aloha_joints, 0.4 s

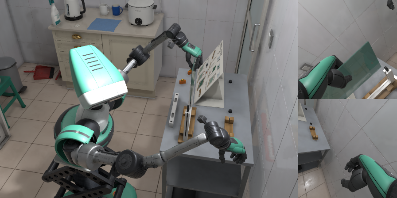R joints 116 23 -58 42 -99 87 163, 700 -182 1118, 0 0 -100, 80 60 0, 30, tips 15 25 125, 21 69 125, 4 69 126, -13 70 121, -27 72 109. L joints 134 70 -74 97 91 -92 19, 509 340 1186, 11 0 -99, -98 16 -11, 0, tips 16 -39 124, 21 -52 126, 4 -50 124, -13 -48 121, -27 -48 109. Torso joints 161. Base. Camera 581 -1043 2049, -17 77 -61, 98 21 -1
[2.345, 1.227, -1.295, 1.690, 1.595, -1.612, 0.327, 0.00, 0.016, -0.039, 0.124, 0.021, -0.052, 0.126, 0.004, -0.050, 0.124, -0.013, -0.048, 0.121, -0.027, -0.048, 0.109, 2.026, 0.395, -1.019, 0.729, -1.722, 1.522, 2.847, 0.31, 0.015, 0.025, 0.125, 0.021, 0.069, 0.125, 0.004, 0.069, 0.126, -0.013, 0.070, 0.121, -0.027, 0.072, 0.109, 0.161, 0.000, 0.000, 0.000]

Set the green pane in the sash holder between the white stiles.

[2.340, 1.259, -1.280, 1.729, 1.617, -1.618, 0.328, 0.00, 0.019, -0.078, 0.101, 0.018, -0.023, 0.110, 0.004, -0.042, 0.120, -0.012, -0.043, 0.119, -0.027, -0.048, 0.109, 2.024, 0.399, -1.019, 0.737, -1.722, 1.522, 2.850, 0.31, 0.015, 0.025, 0.125, 0.021, 0.069, 0.126, 0.004, 0.069, 0.126, -0.013, 0.069, 0.121, -0.027, 0.072, 0.109, 0.161, 0.000, 0.000, 0.000]
